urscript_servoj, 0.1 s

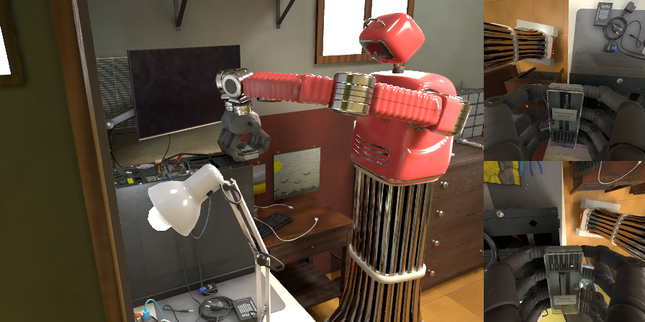R joints 96 13 -79 67 -84 103 47, 567 -35 399, -10 5 -99, -98 -15 9, 40, tips 19 -29 133, 18 27 131, -18 27 131, -18 -29 132. L joints 107 15 -98 69 -64 91 63, 555 33 406, -14 -11 -98, 98 16 -15, 40, tips 18 29 132, 18 -26 129, -18 -27 129, -18 29 131. Torso joints 486. Camera 841 1113 758, -22 -92 -31, -97 24 -3
servoj([1.6806, 0.2223, -1.3868, 1.1745, -1.4705, 1.7950, 0.8286]) # right
rq_move(174) # right
set_thumb([0.019, -0.029, 0.133]) # right
set_index([0.018, 0.027, 0.131]) # right
set_middle([-0.018, 0.027, 0.131]) # right
set_ring([-0.018, -0.029, 0.132]) # right
servoj([1.8743, 0.2563, -1.7145, 1.2004, -1.1256, 1.5903, 1.0991]) # left
rq_move(174) # left
set_thumb([0.018, 0.029, 0.132]) # left
set_index([0.018, -0.026, 0.129]) # left
set_middle([-0.018, -0.027, 0.129]) # left
set_ring([-0.018, 0.029, 0.131]) # left
set_torso([0.486])

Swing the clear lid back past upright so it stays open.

servoj([1.6810, 0.2215, -1.3865, 1.1723, -1.4688, 1.7964, 0.8275]) # right
rq_move(205) # right
set_thumb([0.019, -0.015, 0.128]) # right
set_index([0.018, 0.005, 0.122]) # right
set_middle([-0.018, 0.005, 0.122]) # right
set_ring([-0.018, -0.005, 0.122]) # right
servoj([1.8750, 0.2574, -1.7146, 1.2037, -1.1270, 1.5888, 1.0998]) # left
rq_move(203) # left
set_thumb([0.018, 0.025, 0.130]) # left
set_index([0.018, -0.021, 0.128]) # left
set_middle([-0.018, -0.022, 0.128]) # left
set_ring([-0.018, 0.023, 0.129]) # left
